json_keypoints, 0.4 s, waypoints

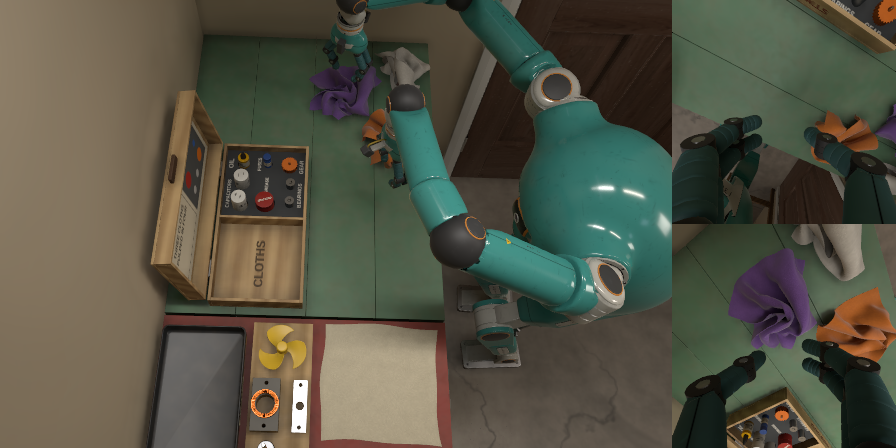R 558 -366 914, 0 0 -100, -88 48 0, 39, tips 0 -29 146, 12 28 147, -12 28 146. L 457 -77 933, 0 1 -100, 42 -91 0, 45, tips 0 31 145, 12 -32 146, -12 -32 146. Base. Camera 614 646 2126, -3 -44 -90, -100 -2 4
{"right": {"points": [558.6, -365.3, 1034.4, 584.5, -379.9, 914.5, 532.3, -351.7, 914.4], "thumb": [0.0, -28.8, 145.6], "index": [11.5, 27.6, 146.8], "middle": [-11.5, 27.7, 146.4]}, "left": {"points": [457.4, -77.9, 1053.4, 471.1, -107.0, 933.3, 443.8, -47.5, 933.6], "thumb": [0.0, 30.7, 144.7], "index": [11.5, -31.9, 145.9], "middle": [-11.5, -31.9, 145.9]}, "base": [0.0, 0.0, 0.000]}

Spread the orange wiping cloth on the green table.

{"right": {"points": [558.5, -379.2, 1034.4, 586.9, -387.2, 914.4, 529.8, -372.1, 914.4], "thumb": [0.0, -28.3, 145.6], "index": [11.5, 26.9, 146.7], "middle": [-11.5, 27.0, 146.3]}, "left": {"points": [460.2, -153.9, 1028.2, 474.2, -179.3, 908.2, 446.8, -128.3, 908.2], "thumb": [0.0, 25.2, 144.4], "index": [11.5, -27.4, 145.9], "middle": [-11.5, -27.4, 145.9]}}
